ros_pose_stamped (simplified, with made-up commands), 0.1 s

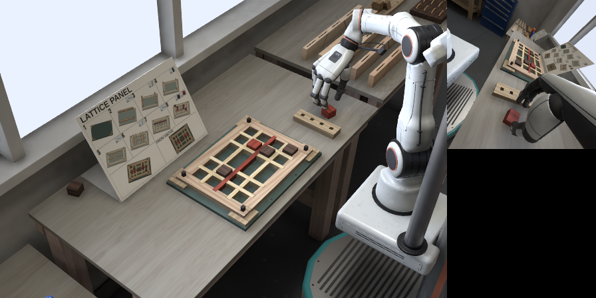R 432 -166 62, -1 0 -100, 26 97 0, 50, tips 21 31 177, 34 102 179, 9 102 177, -14 57 94, -30 56 84. Base. Camera -312 1368 1318, 47 -58 -67, -78 -63 0
pose: {position: {x: 0.4322, y: -0.1657, z: 0.0620}, orientation: {x: -0.131, y: -0.991, z: 0.000, w: 0.005}}
gripper: {position: 0.0496}
thumb: {thumb_x: 0.0213, thumb_y: 0.0309, thumb_z: 0.1766}
index: {index_x: 0.0339, index_y: 0.1020, index_z: 0.1785}
middle: {middle_x: 0.0088, middle_y: 0.1016, middle_z: 0.1774}
ring: {ring_x: -0.0140, ring_y: 0.0570, ring_z: 0.0939}
little: {little_x: -0.0302, little_y: 0.0555, little_z: 0.0842}
base: {forward: 0.0000, left: 0.0000, turn_left: 0.000}

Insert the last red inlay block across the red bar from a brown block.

pose: {position: {x: 0.4326, y: -0.1674, z: 0.0546}, orientation: {x: -0.135, y: -0.991, z: 0.003, w: 0.002}}
gripper: {position: 0.0497}
thumb: {thumb_x: 0.0213, thumb_y: 0.0306, thumb_z: 0.1766}
index: {index_x: 0.0338, index_y: 0.1018, index_z: 0.1779}
middle: {middle_x: 0.0088, middle_y: 0.1018, middle_z: 0.1775}
ring: {ring_x: -0.0140, ring_y: 0.0571, ring_z: 0.0939}
little: {little_x: -0.0299, little_y: 0.0554, little_z: 0.0842}
base: {forward: 0.0000, left: 0.0001, turn_left: 0.000}
